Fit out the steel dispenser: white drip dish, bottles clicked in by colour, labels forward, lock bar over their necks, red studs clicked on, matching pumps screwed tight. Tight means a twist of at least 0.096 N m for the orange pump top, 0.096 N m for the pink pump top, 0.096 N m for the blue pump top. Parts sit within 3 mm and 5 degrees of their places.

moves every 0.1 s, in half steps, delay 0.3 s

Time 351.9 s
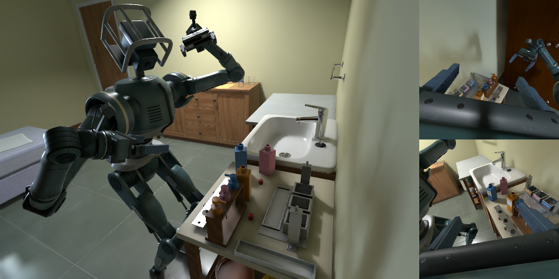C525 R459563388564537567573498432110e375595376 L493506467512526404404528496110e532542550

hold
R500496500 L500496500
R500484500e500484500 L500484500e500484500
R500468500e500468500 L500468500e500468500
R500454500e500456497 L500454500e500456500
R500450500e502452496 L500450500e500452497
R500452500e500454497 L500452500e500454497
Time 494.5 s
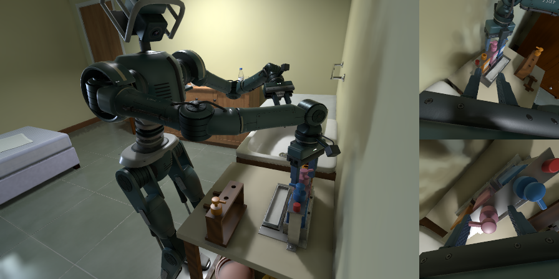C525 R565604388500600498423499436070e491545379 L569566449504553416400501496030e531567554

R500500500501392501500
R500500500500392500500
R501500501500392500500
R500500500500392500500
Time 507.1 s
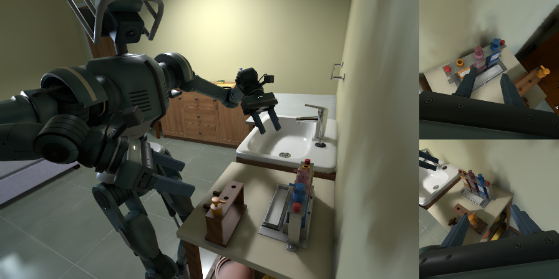C525 R484561342579557522527499404080e366523323 L545572412528570435408501462046e525569513

L465516464515470511500
R503502500500500500500 L463516466515470513500e510494413
L462518467515470513500e512482418
L463518466515470513500e510474423
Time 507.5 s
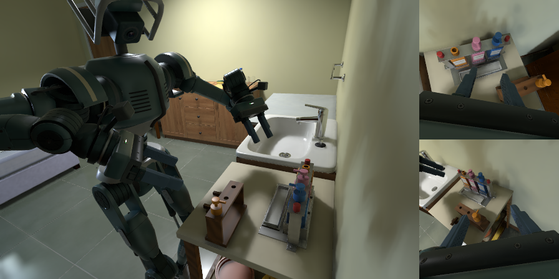C525 R482561344579557520524500403080e364521325 L538576404536580451419501441046e528571494

L463516466512468513500e505474425
L460516466511468515500e500474426
L460518466512470516500e496476430
L460516466512470516500e490480433
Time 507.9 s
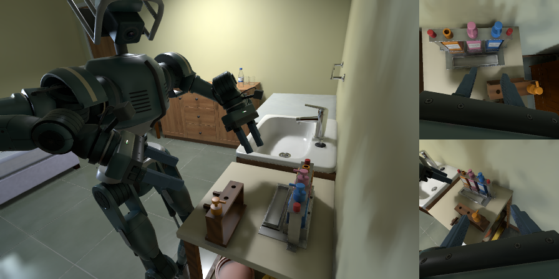C525 R482561344579557520524500403080e364521325 L531579398537587467433500426046e530568481

L460516466509470516500e487480439
L458516466508470517500e486480443
L459516464506470519500e484482447
L459518464506470519500e482484451
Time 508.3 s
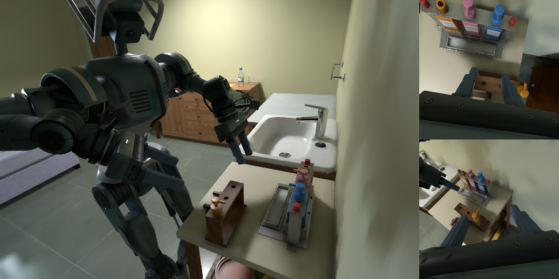C525 R482561344579557520524500403080e364521325 L522583390532593483452501412046e529562465

L459518464505470517500e482484454
L458516463503470519500e481484458
L458516463502470520500e480486461
L459520464501470518500e480488464
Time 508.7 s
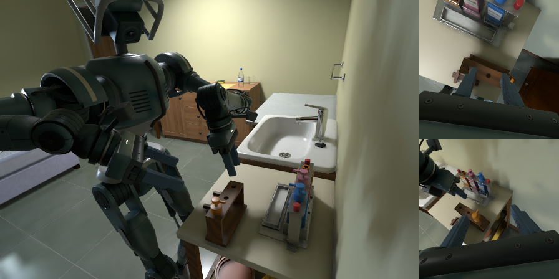C525 R482561344579557520524500403080e364521325 L513587382522597494474501404046e526558453

L459520464501470518500e480492469
R500498500 L463522466499472517500e483490472
L474526475498480513500e492490485
L485526487500488508500e499492496
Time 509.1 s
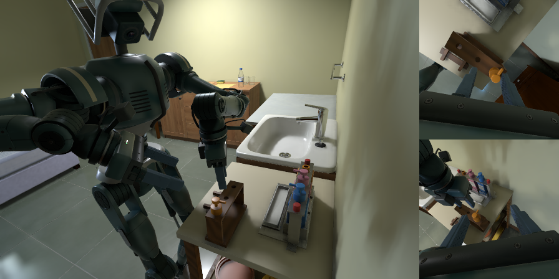C525 R482561344579557520524500403080e364521325 L503591373507600500499500400046e520555442

L495516494500494506500e503492500
L499506499e506490500
Le506492503
hold
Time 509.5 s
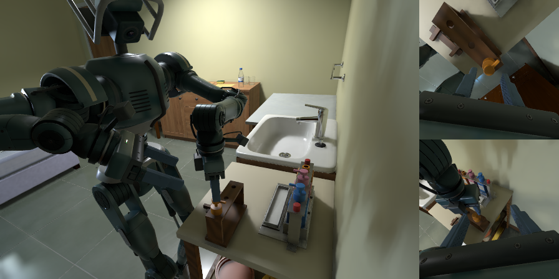C525 R482561344579557520524500403080e364521325 L499596369500600500510500401046e519553440

hold
hold
L500518500499498499500
L500538500
L501546501500498500500
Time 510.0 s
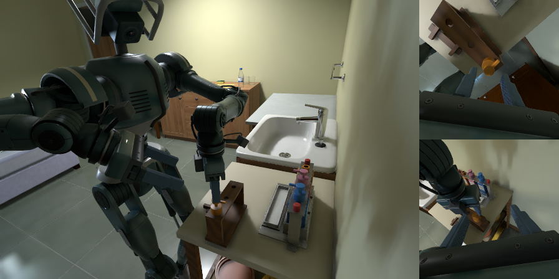C525 R482561344579557520524500403080e364521325 L499596369500600500510500401046e520552441

L500544500
L500540500
L500534500
L500518500
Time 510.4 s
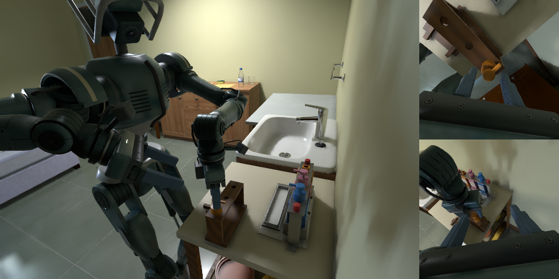C525 R482561344579557520524500403080e364521325 L499603369500600500512500401046e519555441

hold
L500500500
hold
L500500500500500500478
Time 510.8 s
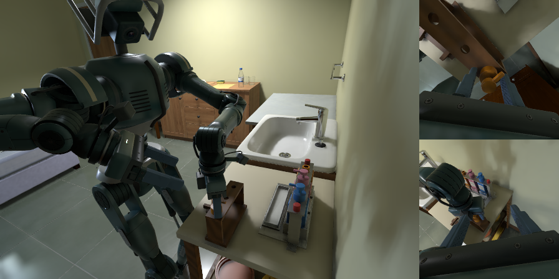C525 R482561344579557520524500403080e364521325 L499610369500600500512500401046e518558442

hold
hold
hold
hold
hold
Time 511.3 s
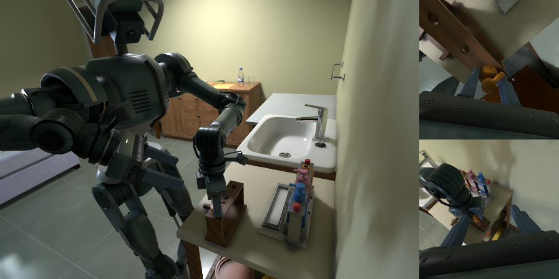C525 R482561344579557520524500403080e364521325 L499610369500600500512500401033e518558442

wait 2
L500470500
L500436500
L500412500
L503406503e515438489
L517408509e523430501
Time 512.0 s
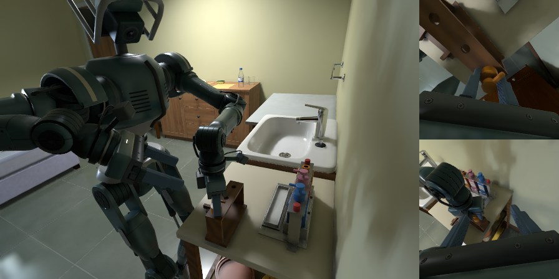C525 R482561344579557520524500403080e364521325 L499607369500600500512500401032e519557442

L536420519e529430517
R500500500 L560442530501502501500e534446534
L578462537
L587476542500502500500
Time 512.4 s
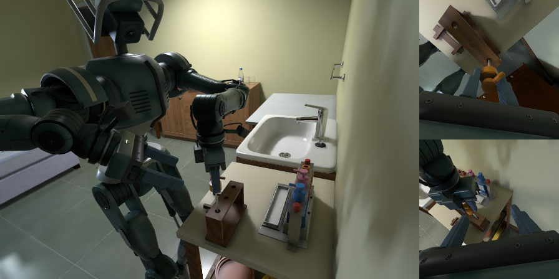C525 R482561344579557520524500403080e364521325 L502585371500600499512499401032e524541442

L589480544500504500500
L590486545
L592488544501502499500
L592490544
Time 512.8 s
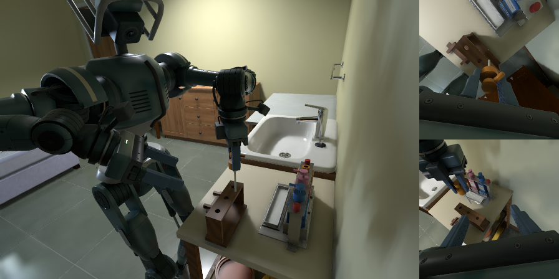C525 R482561344579557520524500403080e364521325 L516578378500600500511500401032e530536450

L592492544499502499500
L590494542
L590496542500502500500
L590498542
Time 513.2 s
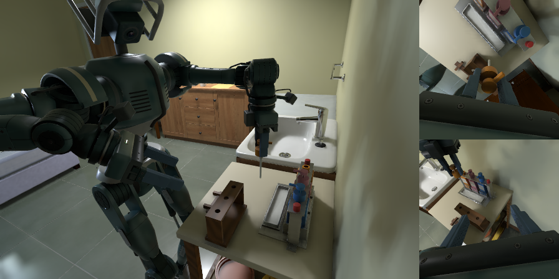C525 R482561344579557520524500403080e364521325 L536575388500600500509500400032e535534461

L590500542500502500500
L590502539
L585506536499502499500
L561516525
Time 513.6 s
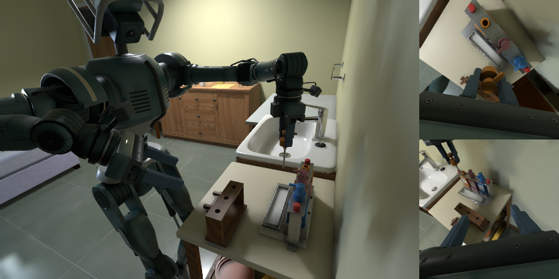C525 R482561344579557520524500403080e364521325 L556574397500600500507500400032e537533469

L535522511501502499500
L514516503
hold
hold
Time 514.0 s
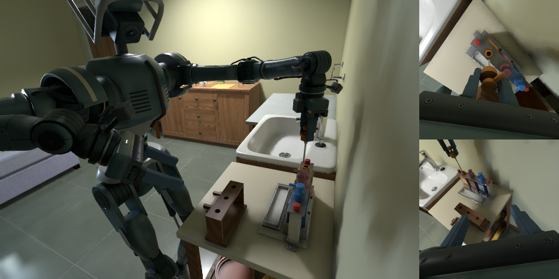C525 R482561344579557520524500403080e364521325 L573576405500600499506499400032e538532471

L500500500
hold
hold
hold
L500508500
